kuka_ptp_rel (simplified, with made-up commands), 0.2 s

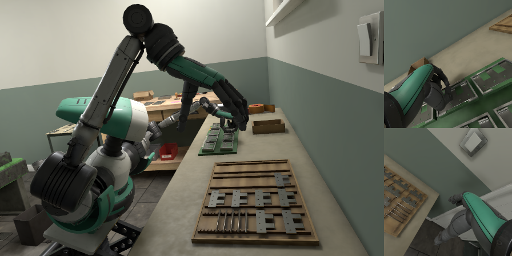R joints 160 49 -79 64 -92 109 -164, 554 -350 1174, -1 0 -100, 100 0 -1, 96, tips 15 -12 123, 21 106 124, 4 106 125, -13 107 122, -28 104 102. L joints 131 98 -85 91 104 -68 -7, 543 530 893, 15 -19 -97, -99 3 -16, 0, tips 18 -40 106, 19 -55 108, 7 -44 64, -10 -42 58, -22 -41 53. Torso joints 60. Base. Camera 621 -866 1304, -19 95 -25, 98 17 -13

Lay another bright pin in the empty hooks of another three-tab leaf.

L: PTP_REL {A1 -0.11, A2 0.30, A3 -0.45, A4 -0.98, A5 2.58, A6 -0.20, A7 -1.76}
